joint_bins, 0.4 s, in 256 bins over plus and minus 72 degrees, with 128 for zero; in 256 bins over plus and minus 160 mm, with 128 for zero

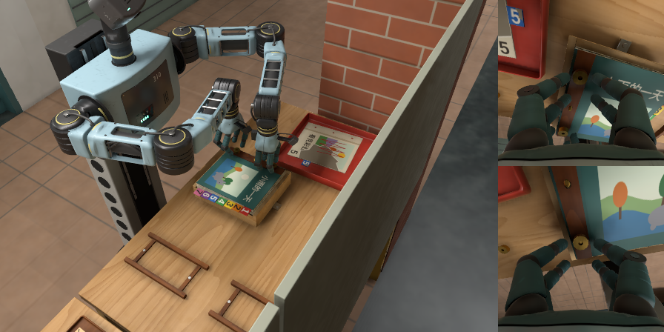R joints 89 -8 -95 95 -92 85 28, 298 133 93, 0 0 -100, -26 -97 0, 35, tips 19 -26 131, 19 25 131, -19 25 131, -19 -25 131. L joints 90 39 -96 108 -92 84 -9, 439 116 93, 0 -1 -100, 21 -98 1, 30, tips 18 23 131, 19 -23 131, -19 -23 131, -19 23 131. Torso joints 681. Base. Camera 902 -709 1048, -38 59 -71, 86 50 -5

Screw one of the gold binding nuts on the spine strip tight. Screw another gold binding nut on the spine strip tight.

129 134 127 134 128 127 44 58 128 132 127 128 122 126 128 121 126 128 135 126 126 123 130 122 127 129 210 69 128 128 128 128 128 128 128 128 128 128 128 128 128 128 128 128
